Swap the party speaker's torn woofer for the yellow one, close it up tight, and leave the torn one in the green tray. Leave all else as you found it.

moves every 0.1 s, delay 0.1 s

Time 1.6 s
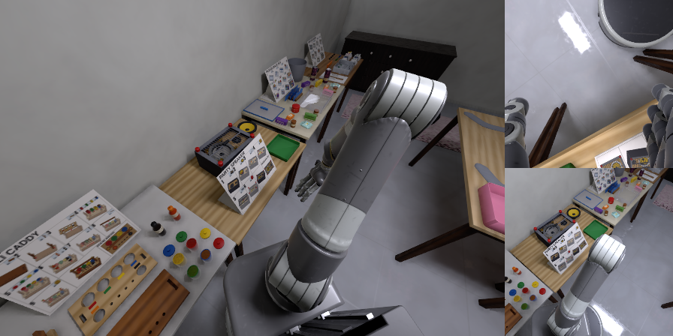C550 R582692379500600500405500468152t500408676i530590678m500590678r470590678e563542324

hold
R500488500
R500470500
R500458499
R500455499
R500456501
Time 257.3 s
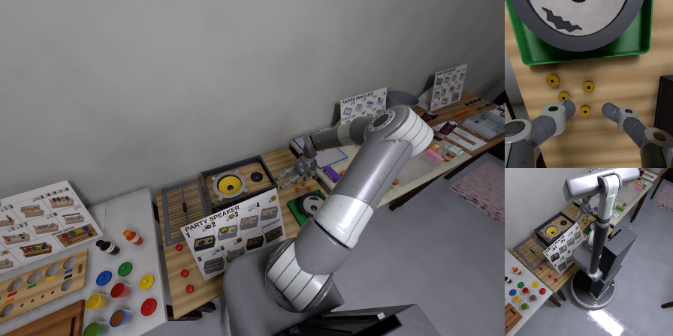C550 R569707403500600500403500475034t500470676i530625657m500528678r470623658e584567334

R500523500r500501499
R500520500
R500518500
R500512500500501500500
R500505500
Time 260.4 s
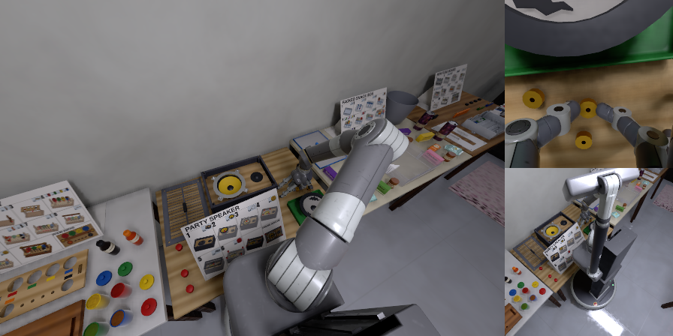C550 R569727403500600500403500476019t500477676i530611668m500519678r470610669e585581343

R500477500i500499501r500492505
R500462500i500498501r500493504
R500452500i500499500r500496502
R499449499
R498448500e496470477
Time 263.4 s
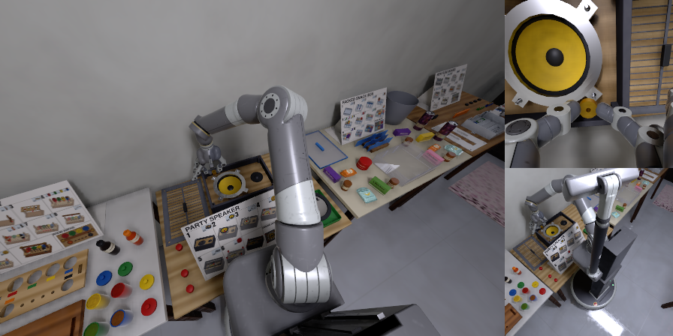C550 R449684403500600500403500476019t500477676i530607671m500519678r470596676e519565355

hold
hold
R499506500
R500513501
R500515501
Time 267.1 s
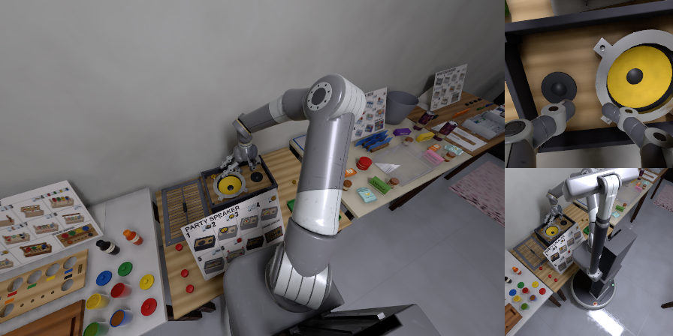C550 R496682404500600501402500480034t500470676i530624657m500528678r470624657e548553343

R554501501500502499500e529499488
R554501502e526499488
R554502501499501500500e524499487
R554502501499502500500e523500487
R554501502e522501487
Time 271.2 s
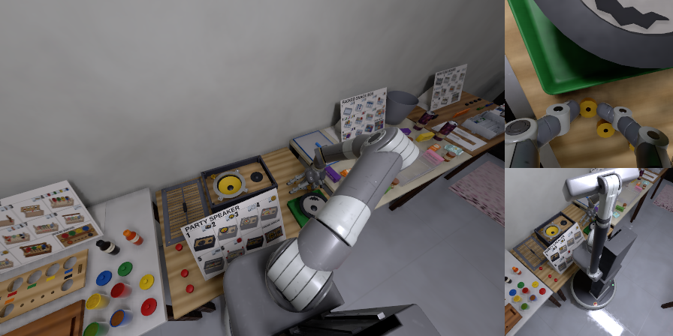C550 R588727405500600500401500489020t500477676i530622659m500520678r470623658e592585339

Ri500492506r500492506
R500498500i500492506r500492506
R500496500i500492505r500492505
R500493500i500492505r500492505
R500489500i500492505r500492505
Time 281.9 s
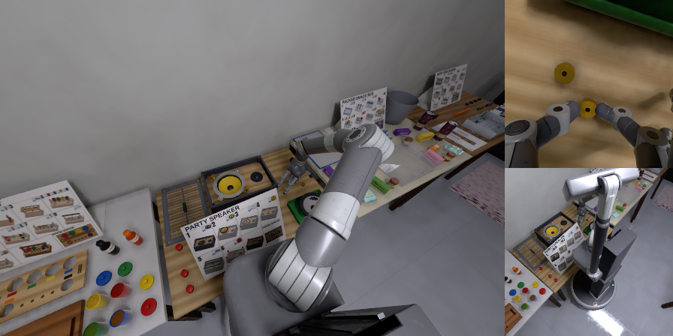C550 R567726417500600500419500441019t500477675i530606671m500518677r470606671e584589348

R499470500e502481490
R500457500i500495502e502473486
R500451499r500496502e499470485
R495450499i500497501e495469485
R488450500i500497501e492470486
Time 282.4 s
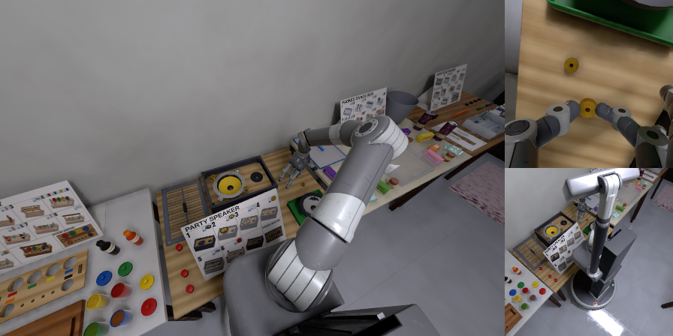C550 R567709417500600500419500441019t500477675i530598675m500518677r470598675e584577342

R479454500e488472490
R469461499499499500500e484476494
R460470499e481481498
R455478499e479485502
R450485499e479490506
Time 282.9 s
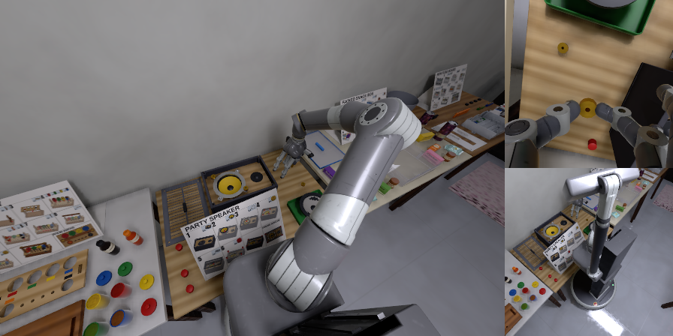C550 R553685417500600500420500440019t500477675i530595676m500518677r470595676e576562337

R449491499500499500500
R449496498
R448499498
R448502499
R448503499
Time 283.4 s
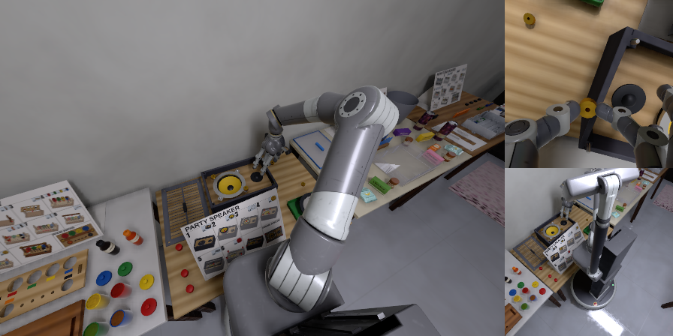C550 R525681416500600500420500439019t500477675i530595676m500518677r470595676e564559342

R448503499500499500500e477506515
R448503498e477508515
R449504498500499501500
R452504499
R456503498
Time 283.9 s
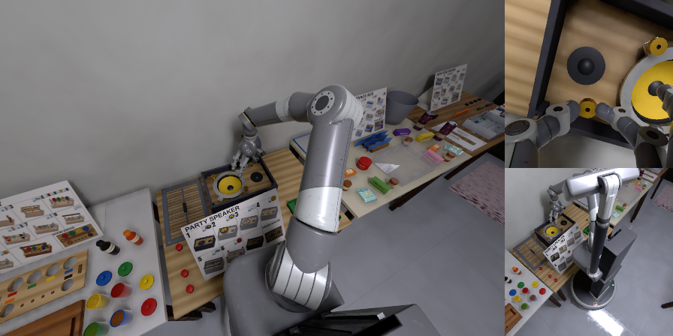C550 R497683416500600500421500439019t500477675i530595676m500518677r470595676e550562350

R463502498
R475501499
R489500500
hold
hold
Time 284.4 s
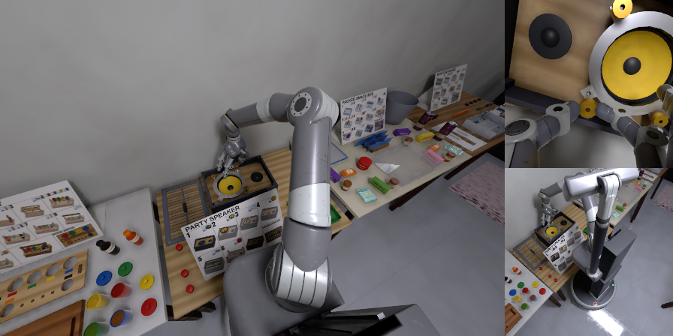C550 R480684415500600500421500439019t500477675i530595676m500518677r470595676e540565355

hold
R500506500500499500500
R500513501
R500516501
R500514501
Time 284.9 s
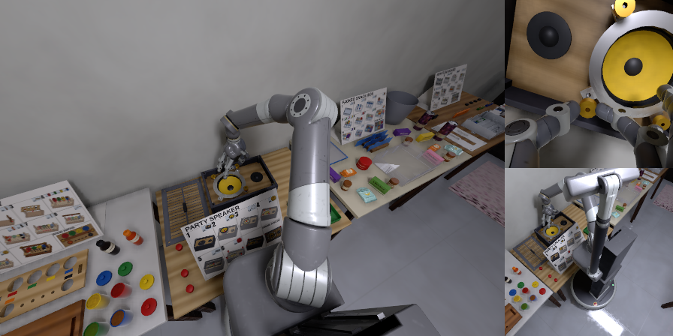C550 R480687416500600500422500438019t500477675i530595676m500518677r470595676e539567356

R500511500
R500508499
R500506500
R500505500
R500503500
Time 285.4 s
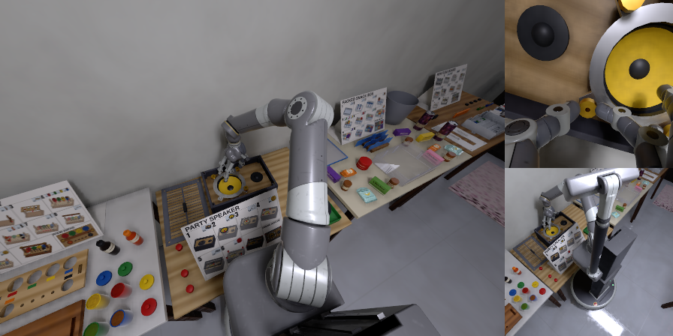C550 R480693416500600500422500438019t500477675i530595676m500518677r470595676e539570358

R500502500
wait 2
Rt500509497m500488496
Rt500503499m500496499
Rt500499500m500501500
Rt500498500m500502500
Rt500497500m500503500
Rt500496500m500504500
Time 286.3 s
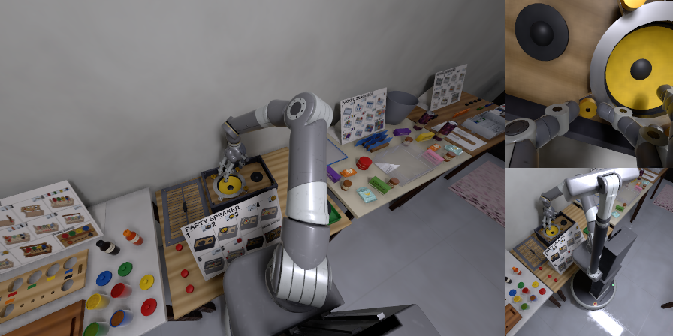C550 R480694416500600500422500438022t500475675i530595676m500521678r470595676e539570358

Rt500494500i500514493m500506500r500514492
Rt500497500i500517491r500522487
Ri500517490r500523485
Ri500516489r500515489
R501497500i500513490r500509493
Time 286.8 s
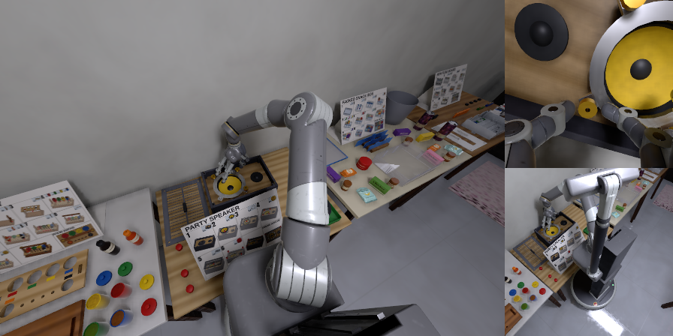C550 R480694416500600500422500438033t500470675i530611668m500527678r470615665e539570358

R502484500i500509493r500505496e505493495
R507472500500501500500r500503498e509485490
R523472499500502500500i500504496e516482486
R540481499500504500500i500503497r500501499e525483484
R550491499500504500500e529488485
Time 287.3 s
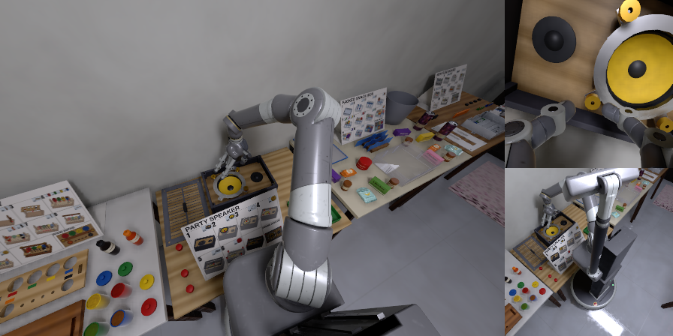C550 R485685416500600500421500439034t500470675i530623659m500527678r470624658e543565354

R552497499499504500500i500504497
R553500498499505500500
R553500499500505500500i500502498
R553500499500504500500
R553500499500504499500
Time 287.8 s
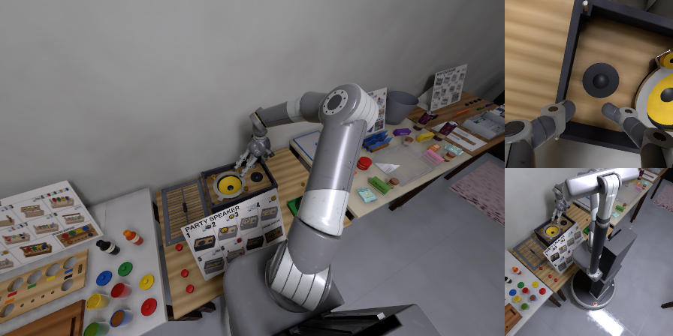C550 R513682415500600500416500446034t500470675i530625657m500527678r470625657e558559345

R553501499500505499500e524499486
R553501499499505500500
R553502499499505500500
R553504499500505500500
R551508498500504500500
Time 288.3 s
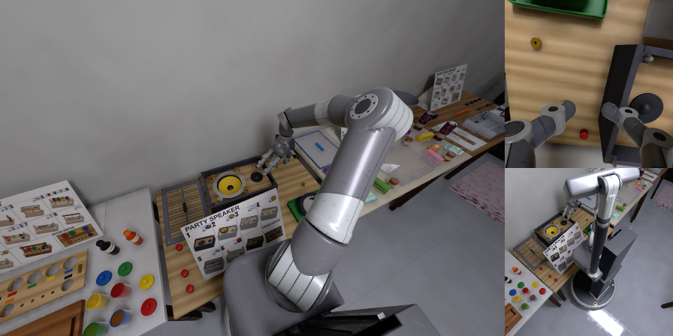C550 R542683414500600500411500453034t500470675i530625657m500527678r470625657e571558337

R550512498500504499500
R549518499500504499500e521514495
R546524500500504500500
R540533499500504500500
R532539499
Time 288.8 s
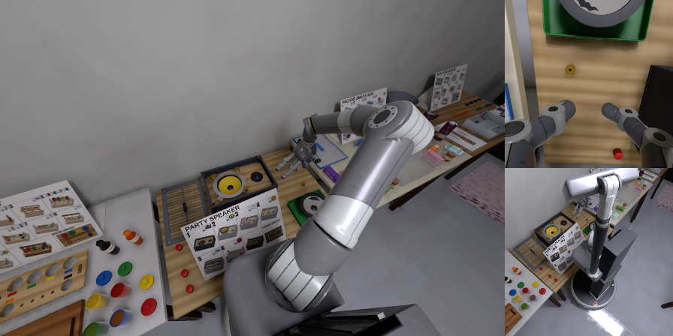C550 R570691413500600500408499461034t500470675i530625657m500527678r470625657e583565334

R520544500501502499500
R512546500
R504541500
R500533500
R499518500
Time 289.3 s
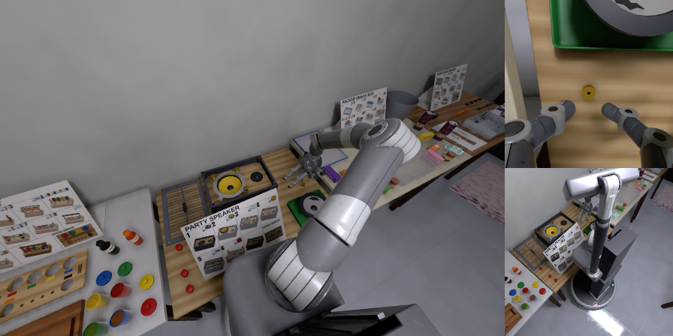C550 R580714413500600500407500464034t500470675i530625657m500527678r470625657e588579339

hold
hold
R500500499
R500502500e504504499
R500509500e504508501
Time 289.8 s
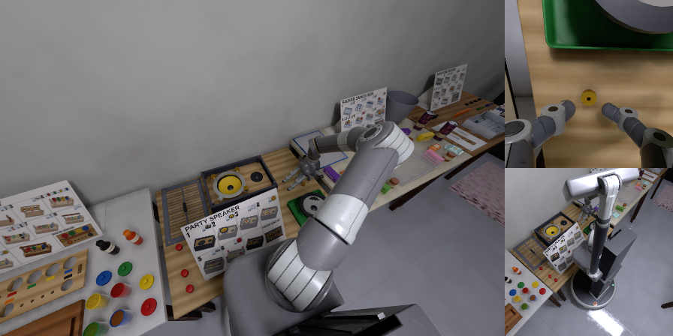C550 R580719413500600500407500463034t500470675i530625657m500527678r470625657e588582341

R499516500
R498517501
R500513500
R501508500
R500505500
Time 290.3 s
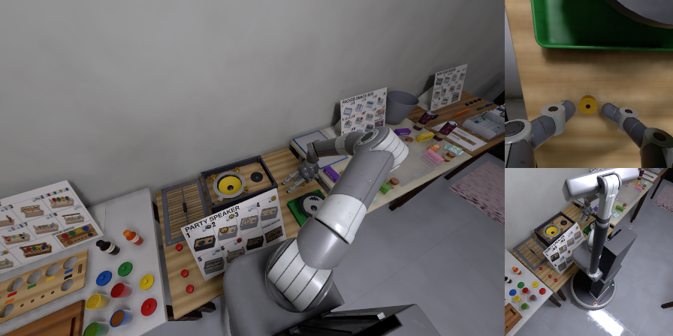C550 R580726413500600500407500464034t500470675i530625657m500527678r470625657e589588343

hold
hold
hold
Rt500504500m500495500
hold
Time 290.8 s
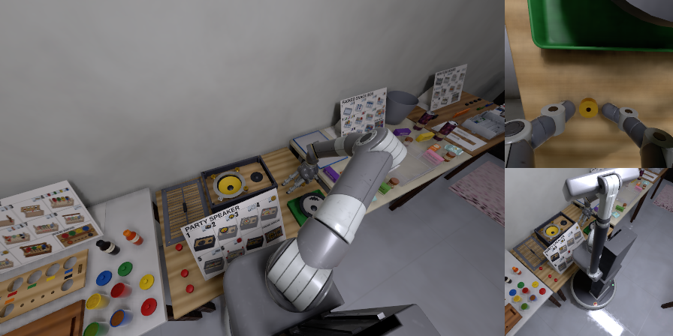C550 R580727413500600500407500464034t500470675i530625657m500527678r470625657e589588343

Rm500495500
Rt500504501m500495500
Rt500504501m500495500
Rt500504500m500495500
Rt500502499m500496498
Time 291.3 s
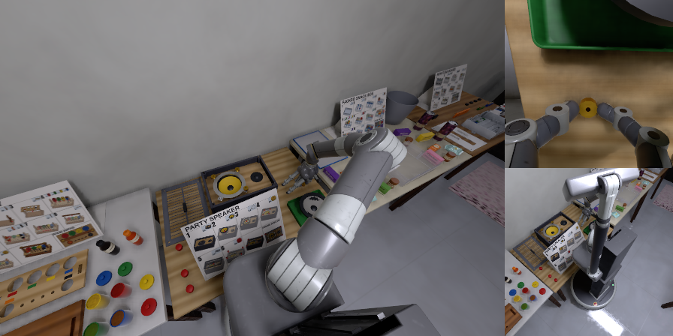C550 R580727413500600500407500464022t500475676i530625657m500521679r470625657e589588343

Rt500506498i500495504m500490496r500497503
Rt500510496i500493506m500483493r500493506
Rt500511495i500493506m500483493r500493506
Rt500512496i500492506m500483494r500492506
Ri500492506r500492506
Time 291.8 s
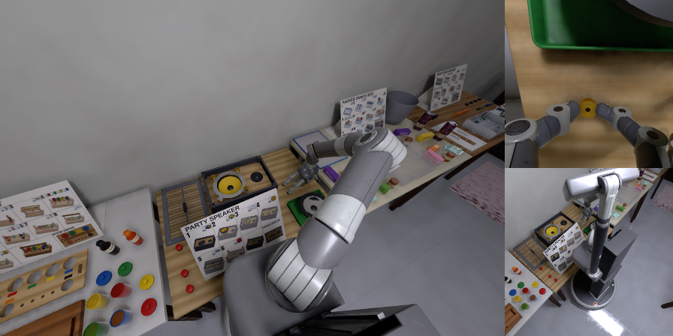C550 R580727413500600500407500464019t500477675i530618663m500519678r470618663e589588343

R500499500i500492506r500492506
R500497500i500492505r500492505
R500494500i500492505r500492505
R499492500i500492505r500494504
R500484500i500492504r500493504
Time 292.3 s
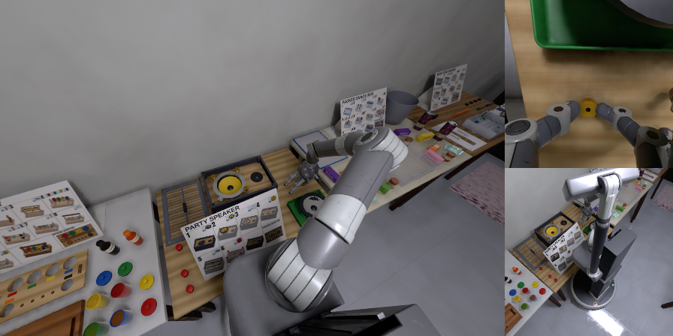C550 R580726413500600500407500463019t500477675i530606671m500519678r470606671e589588343

R500470500r500496502
R499457499
R497450498i500495502r500498501
R491450497e495469483
R484452494r500497501
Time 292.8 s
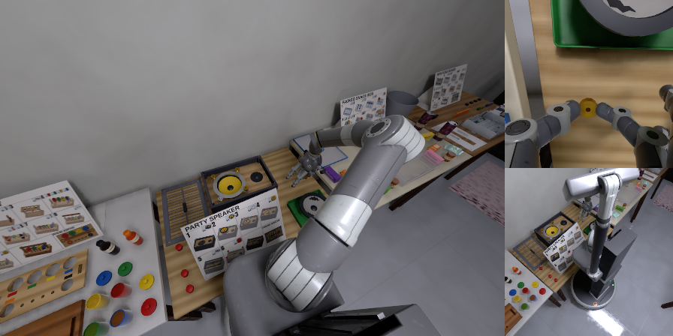C550 R579705412501600501407501464019t500477675i530596675m500519678r470600674e587575337

R475457491
R465464488
R458473485r500497501
R455481484
R453487484
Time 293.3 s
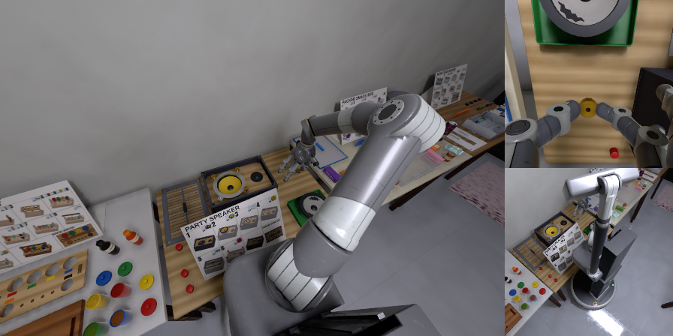C550 R564686407501600501407501464019t500477675i530595676m500519678r470597675e580557329

R451492483e484487499
R450496482
R451498482
R450500482
R450500482
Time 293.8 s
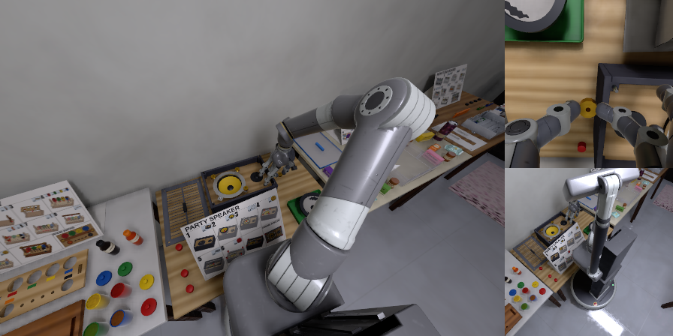C550 R534682397501600501407501464019t500477675i530595676m500519678r470595676e569549329

R451501482
R451501482
R451501482e480498508
R451501483
R450501482
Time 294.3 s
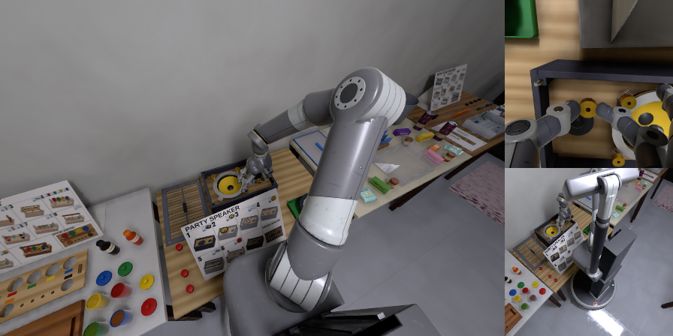C550 R507683387501600500407501464019t500477675i530595676m500519678r470595676e556546333

R450500482
R450500482
R451501482
R452501482e476505510
R453501483
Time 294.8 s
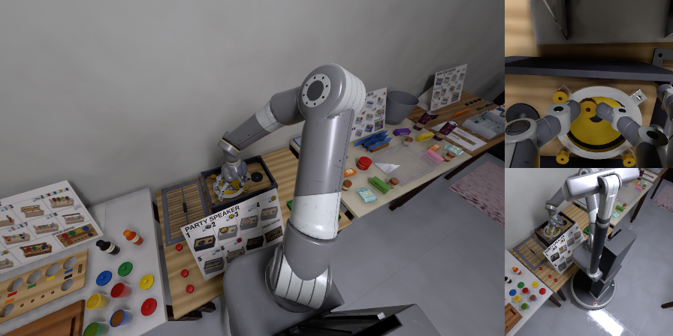C550 R480684377501600500407501464019t500477675i530595676m500519678r470595676e540546338

R458501485
R465501487
R476500491
R490499496
hold
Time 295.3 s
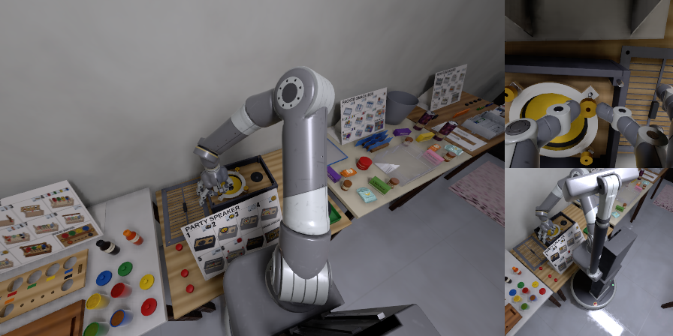C550 R461684371501600500407501464019t500477675i530595676m500519678r470595676e528548342

R501500500
hold
R499503501
R499509502
R499514502
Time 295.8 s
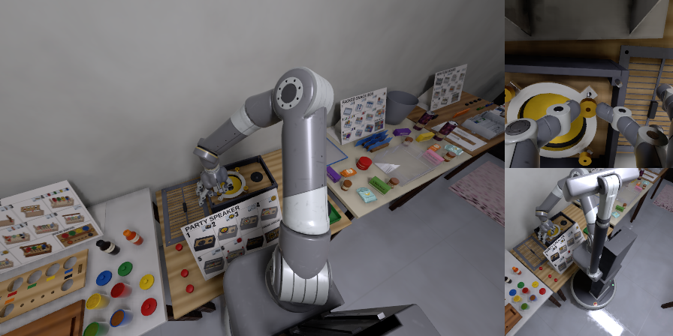C550 R461685371500600500407500464019t500477675i530595676m500519678r470595676e527549342

R499515501
R500513500
R500510500
R500507500
R500505500
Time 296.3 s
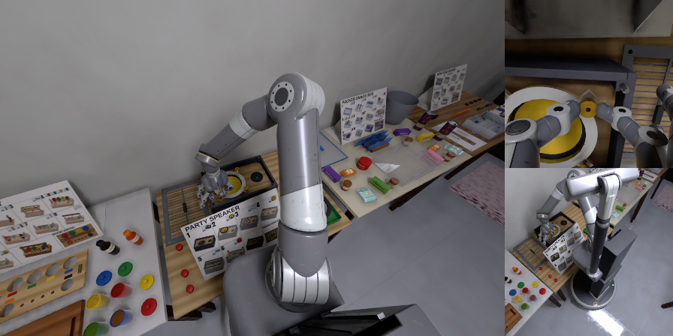C550 R460692371500600500407500464019t500477675i530595676m500519678r470595676e525553346

R500504500
hold
R500501500
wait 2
Rt500506498m500491497
Rt500501500m500499500
Rt500498500m500501500
Rt500497500m500503500
Rt500496500m500504500
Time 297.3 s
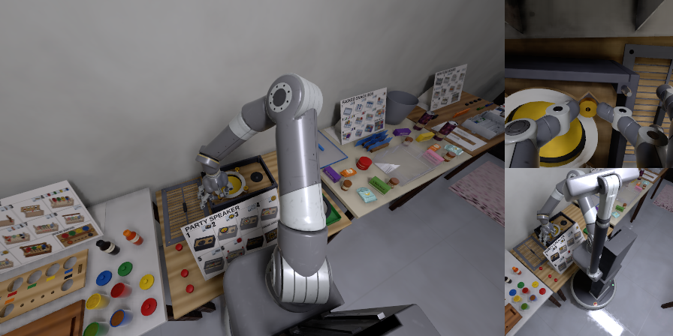C550 R460694371500600500407500464021t500476676i530595676m500520678r470595676e524554347

hold
Ri500507497m500504500r500507497
Ri500518490r500518490
Ri500520488r500520488
Ri500516489r500516489
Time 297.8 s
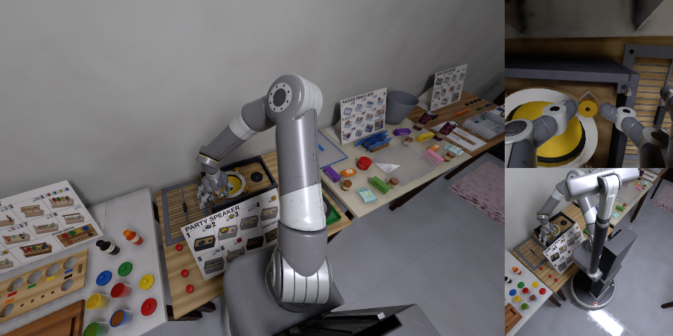C550 R460694371500600500407500464030t500472676i530598675m500525678r470599674e524554347

R500492500i500509493
R500477500i500505497
R500475499i500505497r500504497
R501487499i500504497r500505496
Ri500503497r500505496
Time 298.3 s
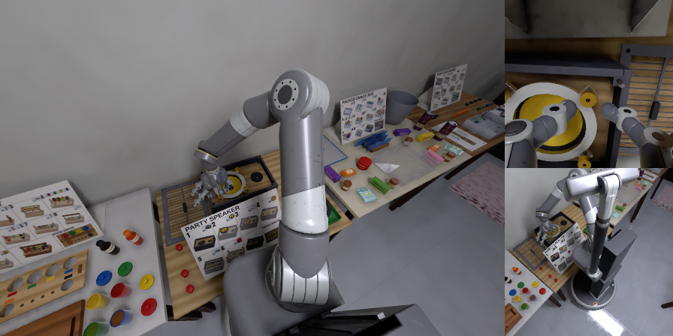C550 R460687371500600501407500463031t500472676i530620661m500526678r470619661e526550343

Ri500503498
Ri500505496r500502498
R499499500499500501500t500492500i500504496m500508500
R496499500499500502500t500484500m500517500
R495499501499500502500t500477500m500523500
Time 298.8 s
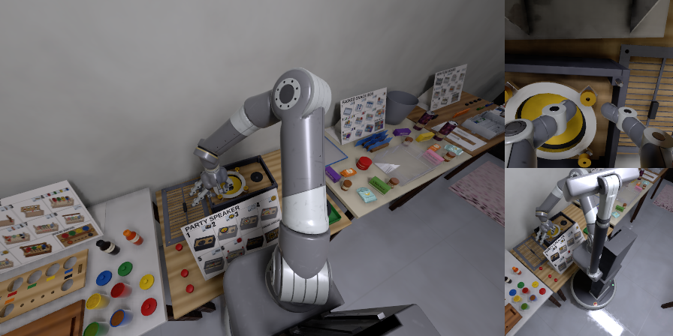C550 R460686371500600500407500463034t500470676i530624657m500527678r470624657e527549343

R495499501499500502500t500473500m500526500
R495499501499500502500t500473500m500525500
R495500501499500503500
R495500500499500503500
R495499500499500503500t500496499
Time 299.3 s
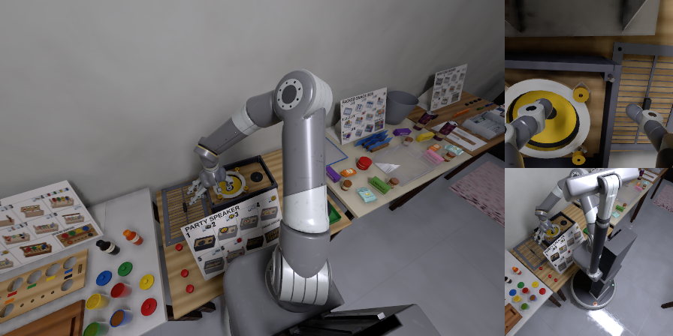C550 R457686372496600498407495463103t500436677i530625657m500563679r470624657e528551344

R494499501
R495499501499500502500
R495500500499500503500
R495500500499500503500e507505504
R495499500499500502500e506505504
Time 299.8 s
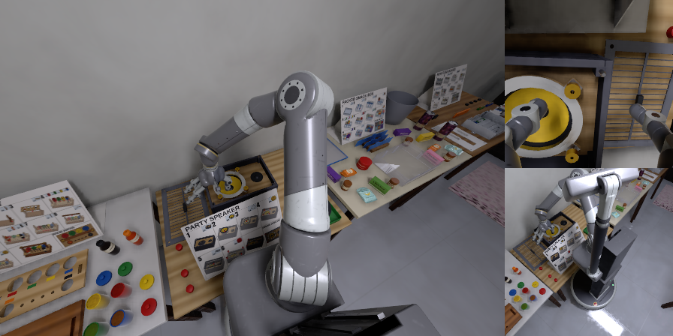C550 R454685372491600496407490464109t500433676i530625657m500565679r470624657e530552345

R495499501499500502500e504503503
R495499501499500503500
R495500500499500503500
R496500500
R496499501499500502500
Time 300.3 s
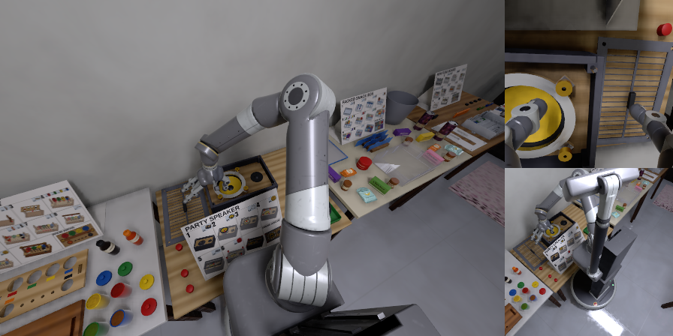C550 R451685372486599494408485464110t500433676i530625657m500565679r470624657e532554347

R495499501499500502500
R496500501499500502500
R496500500500499502500
R497499500500500502500
R497499500499500502500
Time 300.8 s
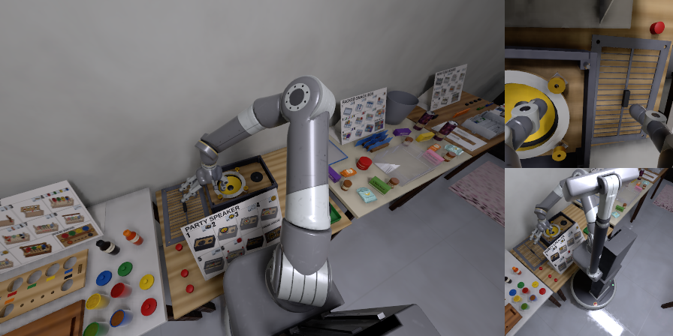C550 R449685372483598493409482464110t500433676i530625657m500565679r470624657e533556348

R496500500499500502500
R497500500
hold
hold
hold
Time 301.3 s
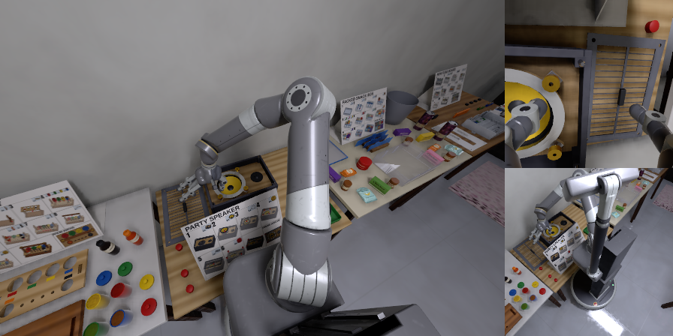C550 R447684373481598492409479464110t500433676i530625657m500565679r470624657e534557349

R500507500
R500514500
R500514500
R501509498
R504504487
